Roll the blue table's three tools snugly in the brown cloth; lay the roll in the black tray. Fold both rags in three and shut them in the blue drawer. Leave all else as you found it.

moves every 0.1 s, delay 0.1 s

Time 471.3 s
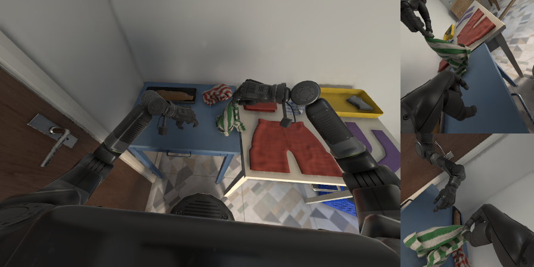C557 R535598349462583541413453515000t511541623i517549623m506545563r490543556l478541551e615594267 L486632343499599517402502482028t515483625i515424625m506457574r490460567l478461560e411611283 E505555

hold
Le504504498
L500499499501500500500e515513493
L500499499e526520489
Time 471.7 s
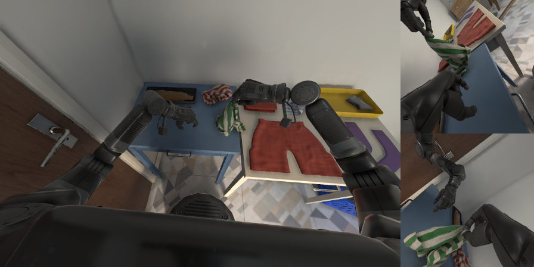C557 R535598349462583541413453515000t511541623i517549623m506545563r490543556l478541551e615594267 L486632343499599517402502482028t515483625i515424625m506457574r490460567l478461560e411611283 E505555

Le532522487
Le534520488
Le535518489
hold
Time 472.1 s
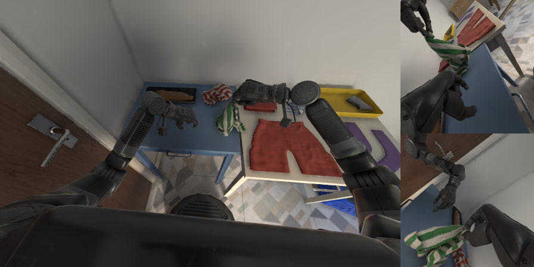C557 R535598349462583541413453515000t511541623i517549623m506545563r490543556l478541551e615594267 L486632343499598517402502482028t515483625i515424625m506457574r490460567l478461560e422619279 E505555

Le512505498
hold
hold
hold
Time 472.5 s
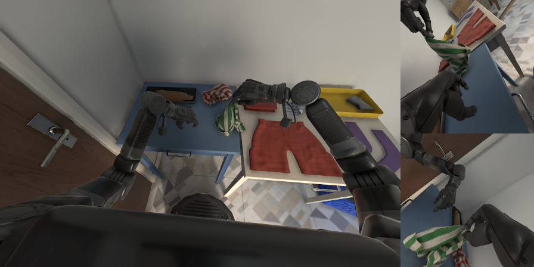C557 R535598349462583541413453515000t511541623i517549623m506545563r490543556l478541551e615594267 L486631343499598517402502482028t515483625i515424625m506457574r490460567l478461560e428622277 E505555

hold
hold
hold
R498495502499503501500 L499496499503501500500t500503500i500497500
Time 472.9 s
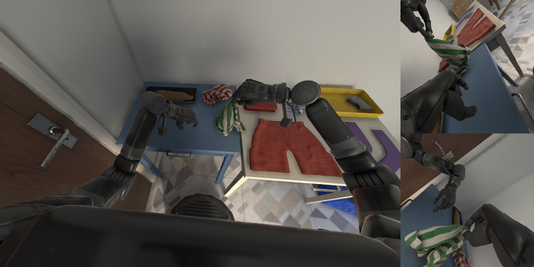C557 R535598349462583541413453515000t511541623i517549623m506545563r490543556l478541551e615594267 L486631343499598517402502482028t515483625i515424625m506457574r490460567l478461560e428622277 E505555

R497490504498507501500 L500493498507501500500
R497487505497509502500 L500491498509502500500
R497486505497509502500 L500490498510501500500
R497487506497509502500 L500490499509501500500
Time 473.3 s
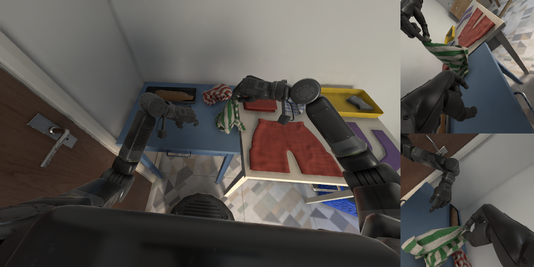C557 R535595350464583542415452522000t511541623i517549623m506545563r490543556l478541551e615593268 L486629343499597524401503483032t515485624i515421625m506457574r490460567l478461560e427622275 E505555

R496487506497509502500i502491496e501493506 L501490498509501500500
R496487506497509502500 L500491498509502500500
R497487506497509503500 L500491498510502499500
R497487505497509503500 L500491498510502499500
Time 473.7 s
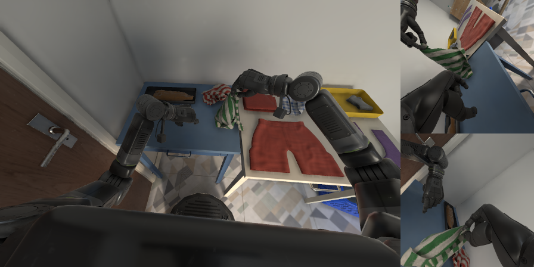C557 R534590353466584542420451534000t512541623i518550623m506545563r490543556l478541551e615591271 L487626343499593536401505486032t515486624i515421625m506457574r490460567l478461560e426623273 E505555

R497487505497509502500 L500491499509501500500
R497486505497509502500t504513495 L500491499509501500500
R497487506497509502500 L500490499509501500500
R497487506497509502500 L500491498509501500500
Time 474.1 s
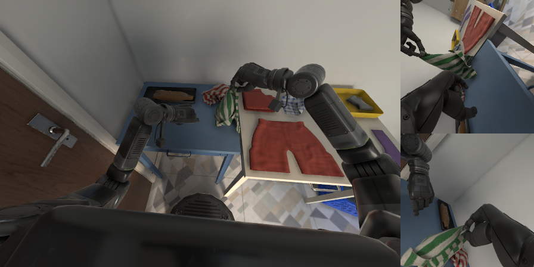C557 R533585356469585542427450547000t512541623i518550623m506545563r490543556l478541551e614590274 L487622344501587549401507489032t515486624i515421625m506457574r490460567l478461560e424624271 E505555

R496487506498509502500 L500491498509501500500
R495491505498510503500 L502493499508501500500
R494495505499511505500 L504493500508501500500
R494497505499511505500 L505493500507501500500e504502495
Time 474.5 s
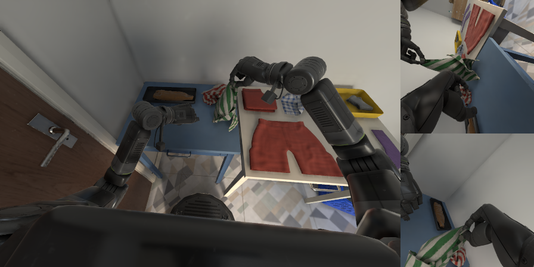C557 R532581358471585543436449558000t512541623i518550623m506545563r490543556l478541551e611589277 L487619344501581559401508491032t515486624i515421625m506457574r490460567l478461560e422624268 E505555

R494497505499511505500 L505493499506501500500
R494497505499512505500 L505493499506501500500
R493498505499512506500 L505494499506501500500
R493498505499512505500 L505494500506501500500
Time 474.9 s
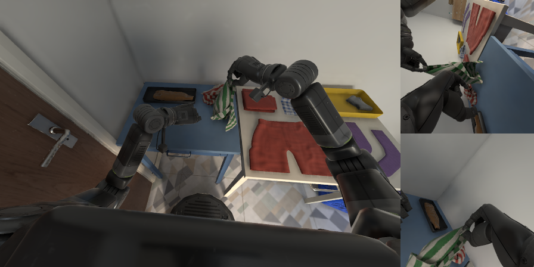C557 R530581361472584547450446568000t513541623i518550623m506545563r490543556l478541551e607593278 L490616344502575566401509493032t515486624i515421625m506457574r490460567l478461560e423625267 E505555

R493497505499512505500 L505493500507500500500
R493497505499512505500 L505493500507500501500
R494497505499512505500 L506493500506501500500
R494498505499512505500 L505494500506501500500
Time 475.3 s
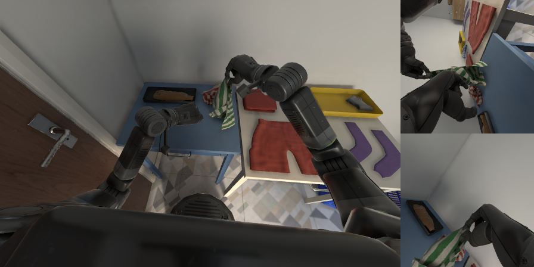C557 R527580363474583549465444575000t513541623i518550623m506545563r490543556l478541551e600598281 L492614345502569572401509494032t515486624i515421625m506457574r490460567l478461560e424626266 E505555

R494498505499512505500 L505494500506501500500
R493498505499512505500 L505494499507500501500
R493497505499512505500 L505493499506501500500
R493497505499512505500 L505494499506501500500
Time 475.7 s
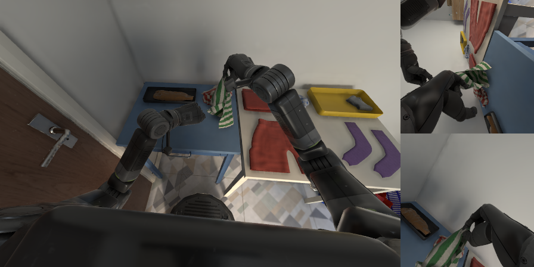C557 R525580366476582552482443580000t513541623i518550623m506545563r490543556l478541551e593601283 L494611345502563578400509496032t515486624i515421625m506457574r490460567l478461560e425626265 E505555

R494497506499512505500 L505494500506501500500
R493498506499512505500 L505494500507500500500
R493497505499512505500 L505493500507500500500
R493497505499512505500 L505493500506501501500
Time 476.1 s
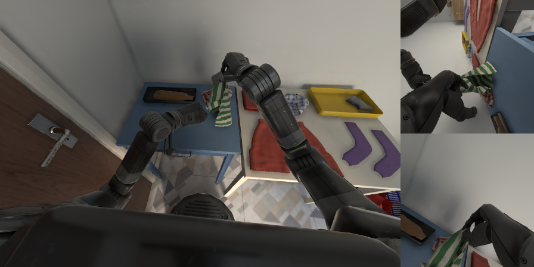C557 R523579368479581555499444583000t513541623i518550623m506545563r490543556l478541551e584604286 L496609345503556583400509497032t515486624i515421625m506457574r490460567l478461560e426627264 E505555

R494497505499512505500e481500508 L505493500506501501500
R494498505499512505500e487495509 L505493500506501500500
R495497505499511505500e493491510 L505494500506500500500
R496497503500507503500e496493508 L504496500504500500500
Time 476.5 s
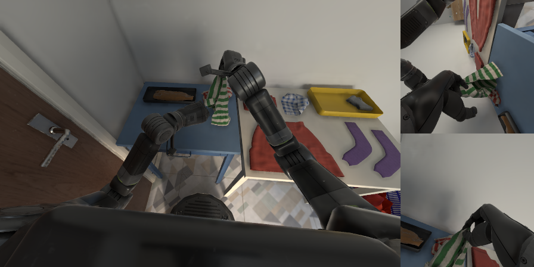C557 R520578371482581556517446583000t513541623i518550623m506545563r490543556l478541551e577604289 L498606346504549587400509499032t515486624i515421625m506457574r490460567l478461560e426627263 E505555

Re499497504
hold
hold
L500499499
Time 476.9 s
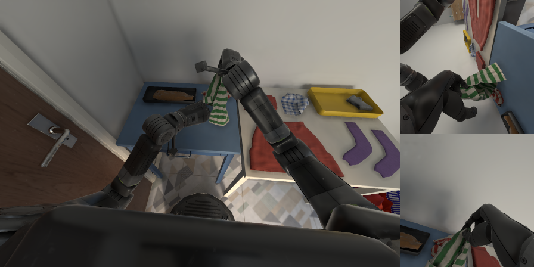C557 R520578371483580557521446582000t513541623i518550623m506545563r490543556l478541551e576602291 L499606346504547588400508499032t515486624i515421625m506457574r490460567l478461560e427627263 E505555

hold
hold
L500499499
hold
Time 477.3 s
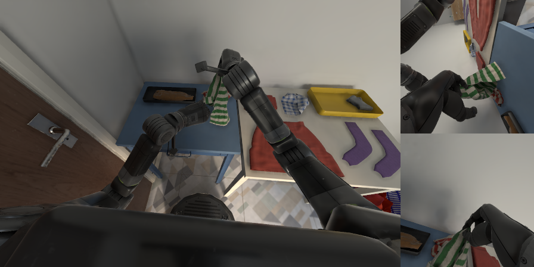C557 R520578371483580557521446582000t513541623i518550623m506545563r490543556l478541551e576602291 L499606346504547588400509499032t515486624i515421625m506457574r490460567l478461560e427627263 E505555

hold
L499496500495498495500t500496500i500503500
L499494501490496491500t500490500i500509500
L499491502487495488500t500498500i500503500r500500499
L498492502486495488500t501489498i501510498m500500499r500500498l501500499e510499509
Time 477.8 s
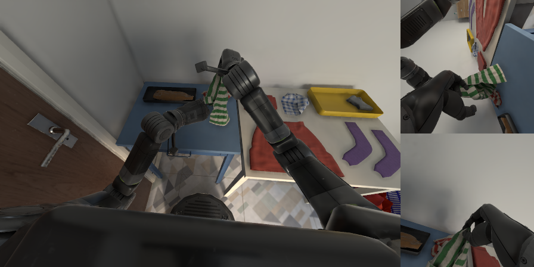C557 R520578371483580557521446582000t513541623i518550623m506545563r490543556l478541551e576602291 L499605346504552585401514496026t515482625i515425626m506457574r490460567l478461560e429627264 E505555

L498491502486495488500t500498500i500502500m500499500r500500499e503496511
L498492502486494488500t500497500i499503500e503496511
L497492503486494488500t499499501i499502501m500500501r500500501
L498493502486494488500t501489498i501511498m500500499r500500499e504498510
